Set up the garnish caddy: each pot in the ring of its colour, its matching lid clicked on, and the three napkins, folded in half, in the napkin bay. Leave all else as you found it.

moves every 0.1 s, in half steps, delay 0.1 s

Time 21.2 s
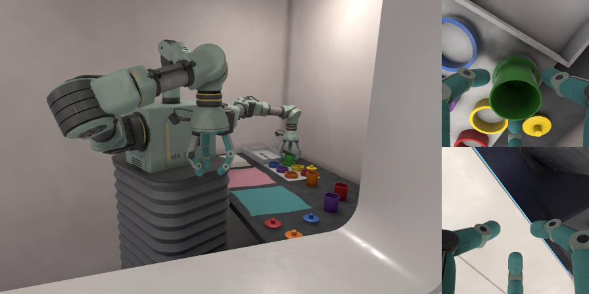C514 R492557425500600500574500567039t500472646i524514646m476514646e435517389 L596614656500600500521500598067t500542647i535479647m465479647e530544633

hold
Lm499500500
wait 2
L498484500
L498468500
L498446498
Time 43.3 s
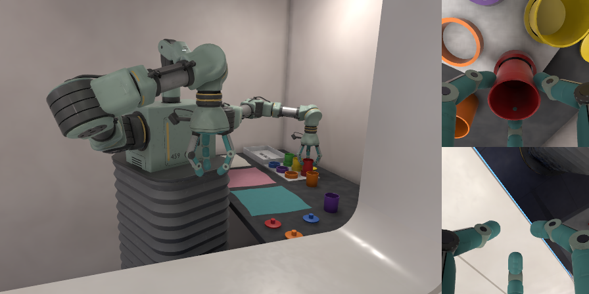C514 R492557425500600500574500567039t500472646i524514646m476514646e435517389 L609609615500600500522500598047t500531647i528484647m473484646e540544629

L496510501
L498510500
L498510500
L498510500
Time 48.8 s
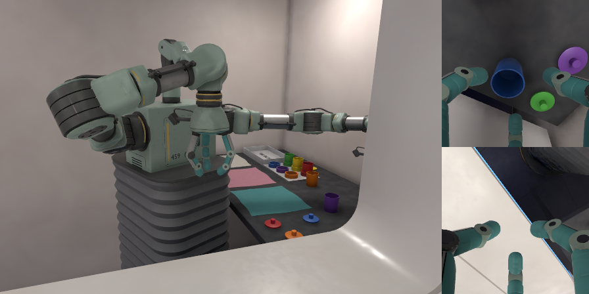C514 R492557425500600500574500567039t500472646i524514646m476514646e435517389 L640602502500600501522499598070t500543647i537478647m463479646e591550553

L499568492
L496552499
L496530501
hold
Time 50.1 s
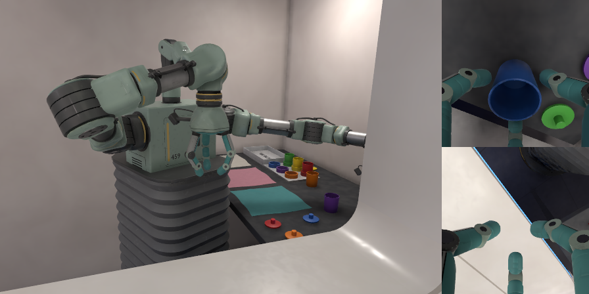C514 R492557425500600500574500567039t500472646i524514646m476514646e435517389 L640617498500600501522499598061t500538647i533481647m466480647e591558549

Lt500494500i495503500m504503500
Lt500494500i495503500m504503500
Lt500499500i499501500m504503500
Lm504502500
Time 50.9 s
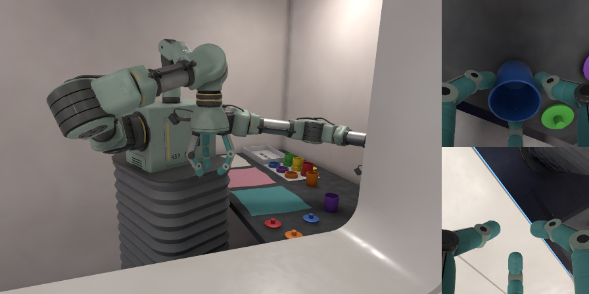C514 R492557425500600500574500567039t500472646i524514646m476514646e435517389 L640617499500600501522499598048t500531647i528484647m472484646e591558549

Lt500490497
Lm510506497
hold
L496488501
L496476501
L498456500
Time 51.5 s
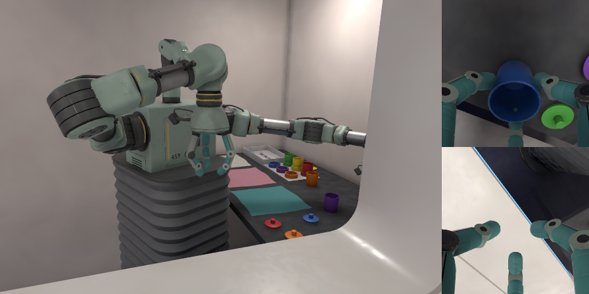C514 R492557425500600500574500567039t500472646i524514646m476514646e435517389 L640616498500600501522499598047t500531646i527483647m472484646e591557549

L496436503
L493414509
L489398520
L478402542i488509496m511505497
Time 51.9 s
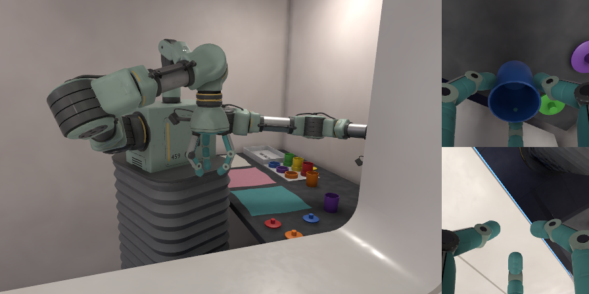C514 R492557425500600500574500567039t500472646i524514646m476514646e435517389 L640606499500600501522499598047t500531646i527483647m472484646e591553550

L464426572
L454456596
L448478611
L444490615
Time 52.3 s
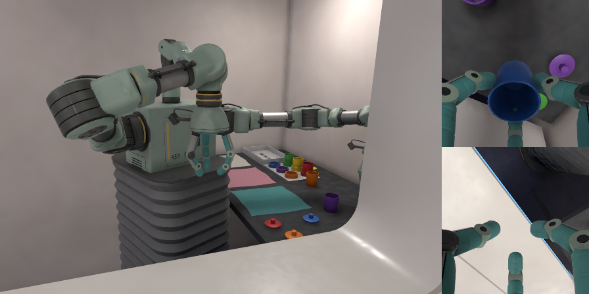C514 R492557425500600500574500567039t500472646i524514646m476514646e435517389 L635595511500600501522499598047t500531646i527484647m472484646e590547562

L442496616
L442496616
L442498616
L444496615
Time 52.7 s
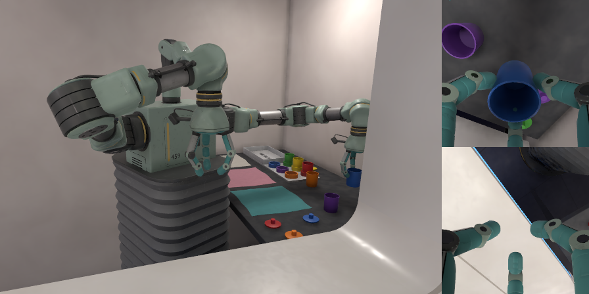C514 R492557425500600500574500567039t500472646i524514646m476514646e435517389 L627594530500600500522500598047t500531646i528484647m472484646e584547582

L444498615
L444496615498500502500
L445496617
L445496617
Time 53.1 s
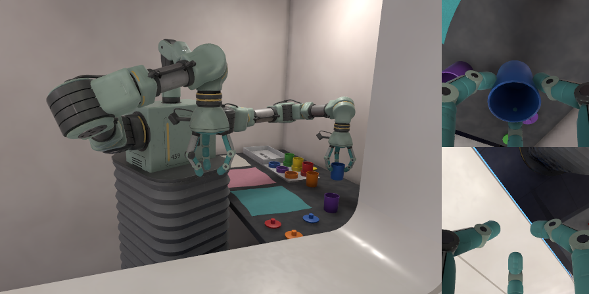C514 R492557425500600500574500567039t500472646i524514646m476514646e435517389 L618594549500600500522500598047t500531646i528484647m472484646e574546600

L444498615
L444498615
L444498615e414490571
L444496615e411492566
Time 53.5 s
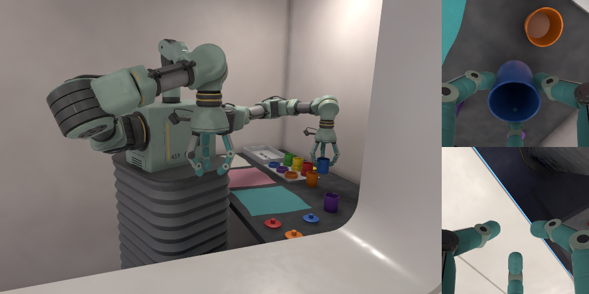C514 R492557425500600500574500567039t500472646i524514646m476514646e435517389 L610594569500600500522501598047t500531646i528484647m472484646e560543615

L444496615e410496560
L444496615
L444498615
L444498615
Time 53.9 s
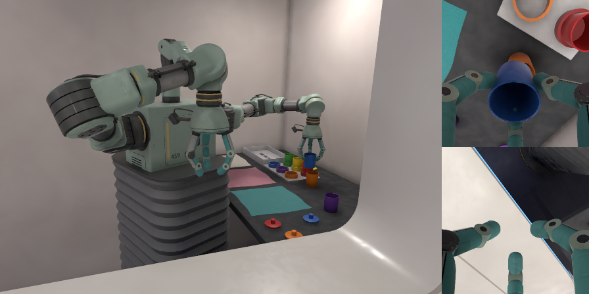C514 R492556425500600500574500567039t500472646i524514646m476514646e435517389 L601594588500600499522501598047t500531646i528484647m472484646e545542626

L444498615
L445496617e410490532
L445496617
L444496615
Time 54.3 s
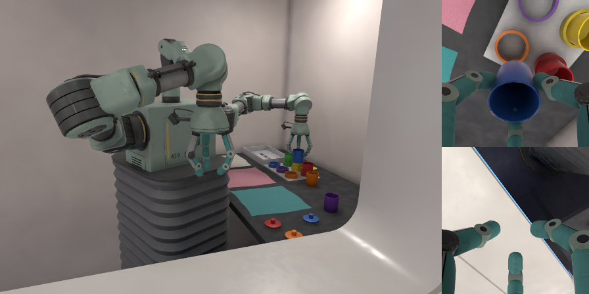C514 R492557425500600500574500567039t500472646i524514646m476514646e435517389 L593594608500600499522501598047t500531646i528484647m472484646e529539633

L444496615
L444496615502498500500
L444496615e437492509
L444500615
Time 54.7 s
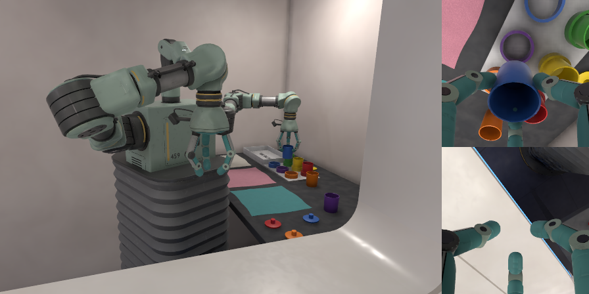C514 R492557425500600500574500567039t500472646i524514646m476514646e435517389 L584594627499600500521501598047t500531646i528484647m472484646e516537636

L444504615
L450518602
L461536579
L475550548
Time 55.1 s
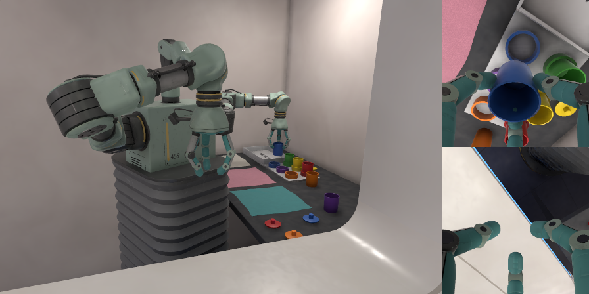C514 R492557425500600500574500567039t500472646i524514646m476514646e435517389 L576596645500600500521500598047t500531646i528484647m472484646e507536637

L487550524
L493538509
L496520503
hold
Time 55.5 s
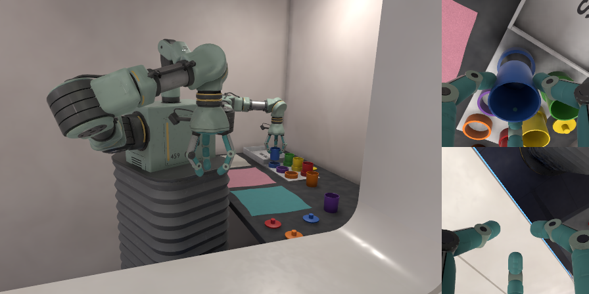C514 R493557425500600500574500567039t500472646i524514646m476514646e435517389 L574604650499600500521500598047t500531646i528484647m472484646e505540638

Lt500491498m510506496
hold
hold
hold
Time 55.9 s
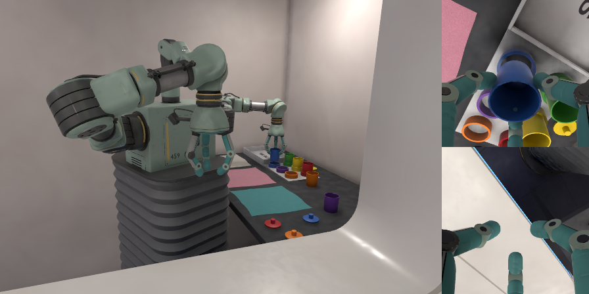C514 R492557425500600500574500567039t500472646i524514646m476514646e435517389 L574605650499600500521500598047t500531647i528484647m473484646e505541638

L498502500
L498506502e506516501
L498510502e506518501
L498510502e506514501
L498510502
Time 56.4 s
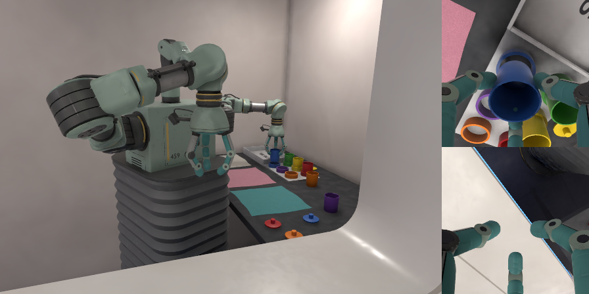C514 R492557425500600500574500567039t500472646i524514646m476514646e435517389 L574606650499600500521500598047t500531647i528484647m473484646e505543638

L498510502
L498512500
L498512500
L498510500
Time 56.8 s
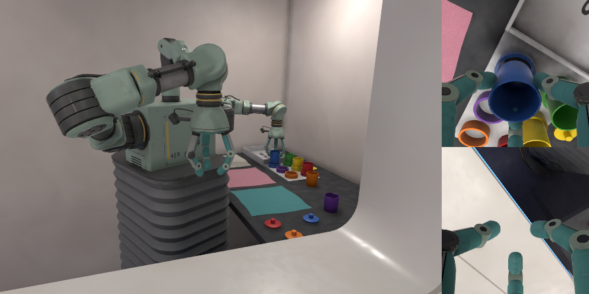C514 R492557425500600500574500567039t500472646i524514646m476514646e435517389 L574608650499600500521500598047t500531647i528484647m473484646e505544638

L498510500
L498510500
L498510500
L498510500
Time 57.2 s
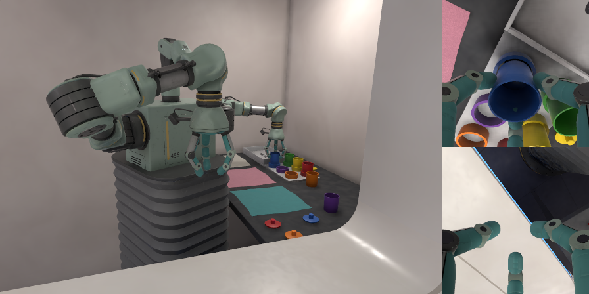C514 R492557425500600500574500567039t500472646i524514646m476514646e435517389 L575611650499600500521500598047t500531647i528484647m473484646e506545638

L496510501
L496512499
L496512499
L498512500
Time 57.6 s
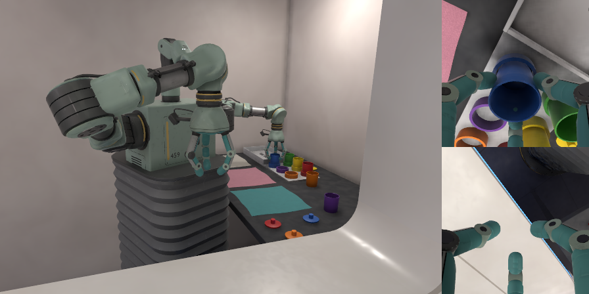C514 R492557425500600500574500567039t500472646i524514646m476514646e435517389 L574613650499600500521500598047t500531647i528484647m473484646e506547638

L498510500
hold
L498496500
hold
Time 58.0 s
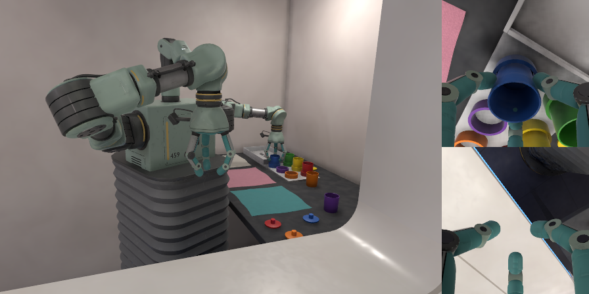C514 R492557425500600500574500567039t500472646i524514646m476514646e435517389 L574614650500600500521500598047t500531647i527484647m472484646e506548638

hold
hold
hold
hold
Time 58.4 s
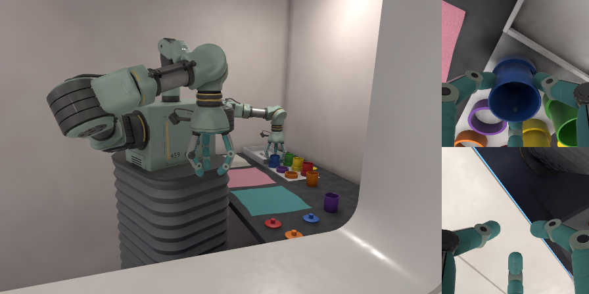C514 R492557425500600500574500567039t500472646i524514646m476514646e435517389 L575614650499600500521500598047t500531647i527484647m472484646e506547638

Lt500494498i493505498m506503498
Lt500499500i499501500m501501500
Lt500501500i501499500m499499500
Lt500503500i502499500m498499500
Lt500504500i503499500m497498500
L496498501t500507500i505497500m495497500
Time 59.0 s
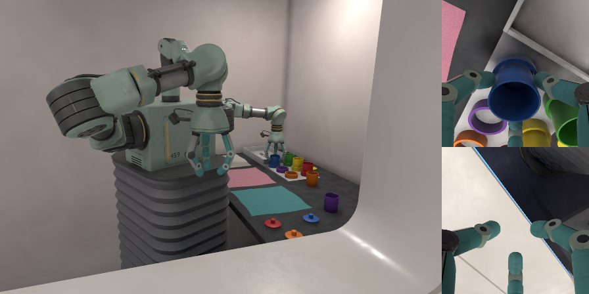C514 R492557425500600500574500567039t500472646i524514646m476514646e435517389 L575614650499600500521500598051t500533647i529483647m471483646e506547638

Lt500510499i508496499m492495500
Lt500507499m494497500
hold
Lt500501500m498499500
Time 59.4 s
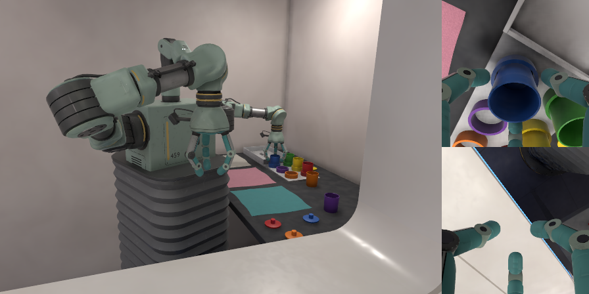C514 R492557425500600500574500567039t500472646i524514646m476514646e435517389 L574614650499600500521500598067t500542646i536479647m464479646e506547638

hold
hold
L498484500
L498466500
L498444498
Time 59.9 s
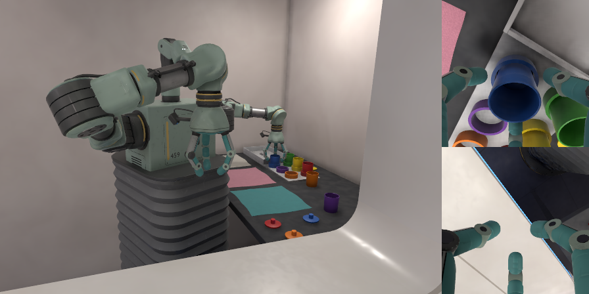C514 R492557425500600500574500567039t500472646i524514646m476514646e435517389 L574614650499600500521500598070t500543646i538478646m463479646e506547638

L499428492
L505422467
L513428435e508464497
L520450406e516482498
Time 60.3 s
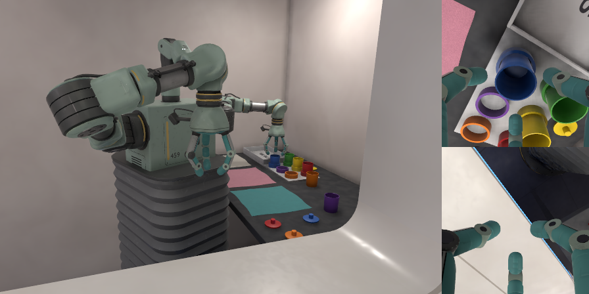C514 R492557425500600500574500567039t500472646i524514646m476514646e435517389 L575604649500600500521500598070t500543646i538478646m463479646e505540638

L526472387498502500500e526500498
L527488379e536512499
L528496375
L528496373
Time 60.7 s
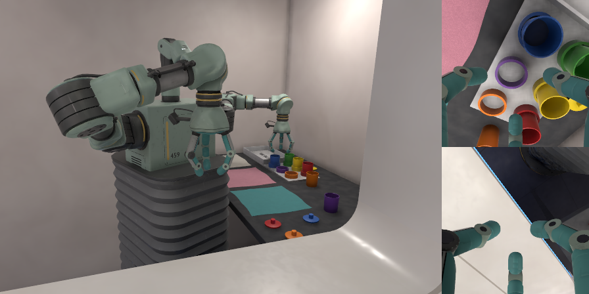C514 R492557425500600500574500567039t500472646i524514646m476514646e435517389 L579598632499600500521500598070t500543646i538478646m463479646e509539638

L528498373
L528496373
L526496373e580520482
L526496373
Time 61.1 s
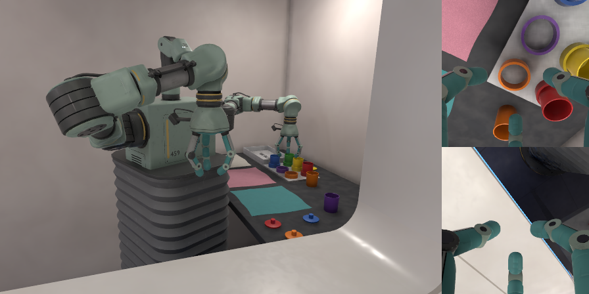C514 R492557425500600500574500567039t500472646i524514646m476514646e435516389 L584598610499600500521500598070t500543646i538478646m463479646e519541636

L526496373
L528494375
L528496375
L528496375
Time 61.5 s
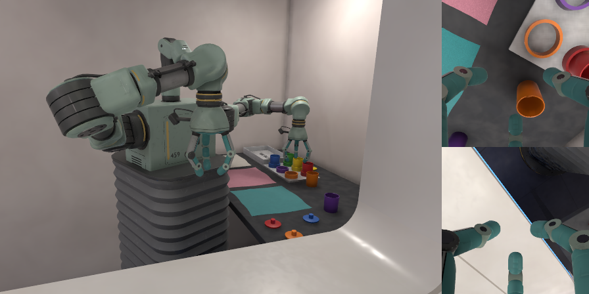C514 R492557425500600500574500567039t500472646i524514646m476514646e435517389 L589598589499600500521500598070t500543646i538478646m463479646e533543632

L528496373e605512446
L528496373e608512436
L526496373e605510428
L526496373
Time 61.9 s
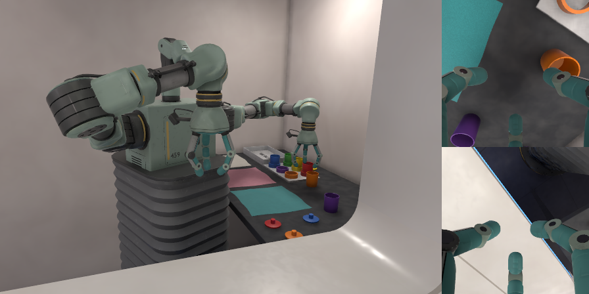C514 R492557425500600500574500567039t500472646i524514646m476514646e435517389 L594598568499600500521500598070t500543646i538478646m463479646e550545623

L526496375
L528496375
L528496375
L528496373
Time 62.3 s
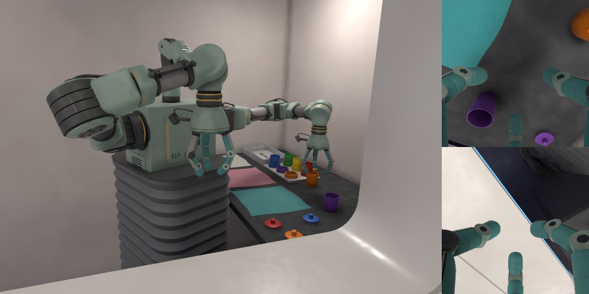C514 R492557425500600500574500567039t500472646i524514646m476514646e435517389 L598597547499600500521500598070t500543646i538478646m463479646e566545610

L526502375
L524526387
L519552406e551510418
L511572440500500498500e530512445
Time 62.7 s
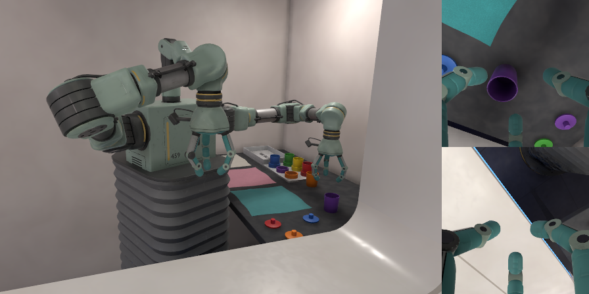C514 R492557425500600500574500567039t500472646i524514646m476514646e435517389 L603599527499600500521500598070t500543646i538478646m463479646e579545593

L504578469e515516467
L499570490
L496554499
L496532501
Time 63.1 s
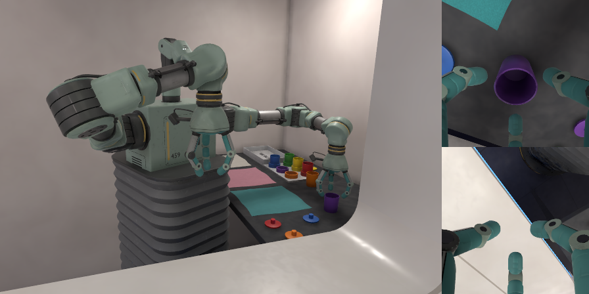C514 R492557425500600500574500567039t500472646i524514646m476514646e435516389 L605611519500600500521500598070t500543646i538478646m463479646e583548586

hold
hold
hold
hold
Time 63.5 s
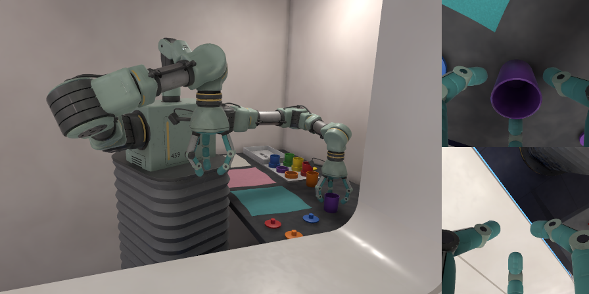C514 R492557425500600500574500567039t500472646i524514646m476514646e435517389 L605616519500600500521500598070t500543646i538478646m463479646e583549586

L500496500t500496500i497502500m503502500
L502496502t500495500i496502500m504502500
Lt500495500
Lt500495500i496502500m504502500
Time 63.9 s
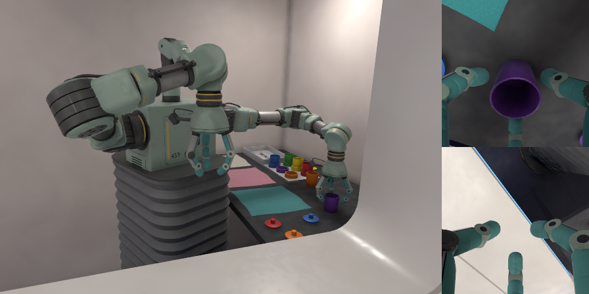C514 R492557425500600500574500567039t500472646i524514646m476514646e435517389 L605615519500600500522500598064t500539646i535480646m465480646e583549586

Lt500495500i496502500m504502500
Lt500495500i496502500
Lt500495500i496502500m504502500
Lt500495500i496502500m504502500
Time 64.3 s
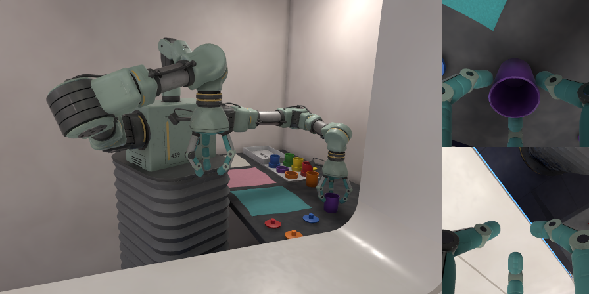C514 R492557425500600500574500567039t500472646i524514646m476514646e435517389 L605615519500600500522500598054t500534646i531482646m469482646e583549586

Lt500495500i496502500
Lt500501500i501500500m504502500
Lt500498499i497502499m503502499
Lt500494498i493505498m507504498
Lt500490497i488507496m510506497
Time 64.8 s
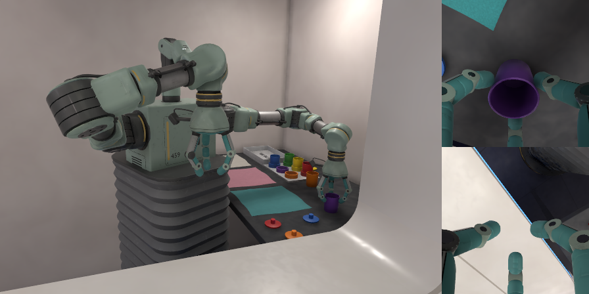C514 R492557425500600500574500567039t500472646i524514646m476514646e435517389 L605615519500600500521500598051t500532647i530482647m472483646e583549586

hold
hold
L496484501
L496468501m510506497
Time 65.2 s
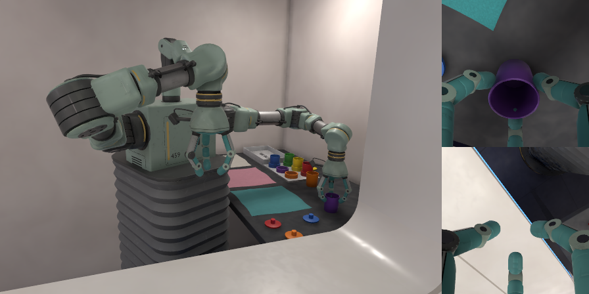C514 R492557425500600500574500567039t500472646i524514646m476514646e435517389 L605615519500600500521500598048t500530646i529483646m472484646e583549586

L498444500
L496426503
L494408517
L489402536
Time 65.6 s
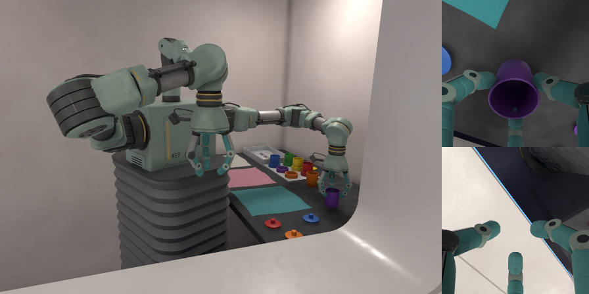C514 R492557425500600500574500567039t500472646i524514646m476514646e435517389 L605609519500600500521500598048t500530646i529483646m472484646e582547586

L482420567
L476446595
L470474614
L469488622
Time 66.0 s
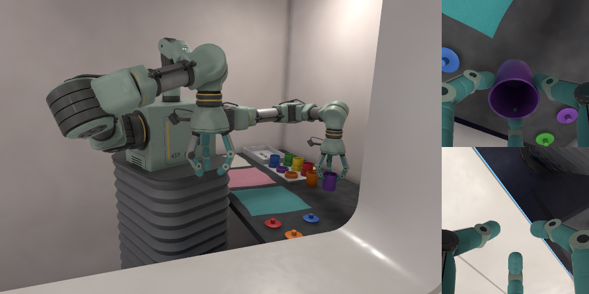C514 R492557425500600500574500567039t500472646i524514646m476514646e435516389 L604596528500600500521500598048t500530646i529483646m472484646e578544594

L468494624
L468498624
L467498622e415506583
L469498622e412508578
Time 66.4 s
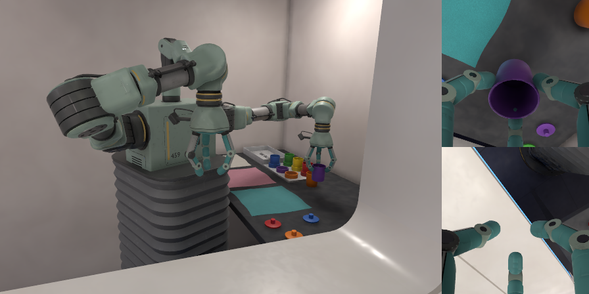C514 R492556425500600500574500567039t500472646i524514646m476514646e435517389 L599594548500600499521501598048t500530646i529483646m472484646e566545610

L469498622e410506572
L470498624e406504564
L470498624e406500558
L470498624e406496550
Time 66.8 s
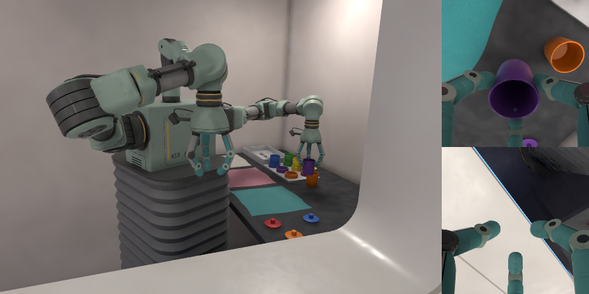C514 R492556425500600500575500567039t500472646i524514646m476514646e435517389 L595595569500600499522501598048t500530646i529483646m472484646e550546623

L468496624e409494544
L468496624
L470496624
L470498624
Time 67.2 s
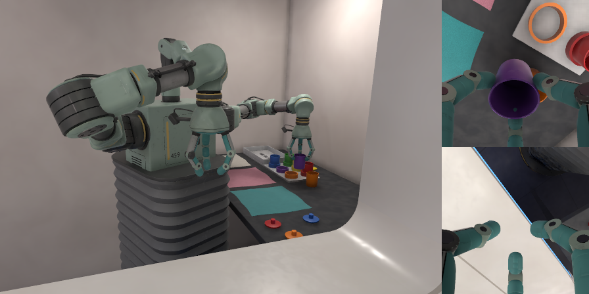C514 R492557425500600500574500567039t500472646i524514646m476514646e435517389 L590595589500600499522501598048t500530646i529483646m472484646e534545632

L470498624
L470498624
L468502624e435492514
L469510618
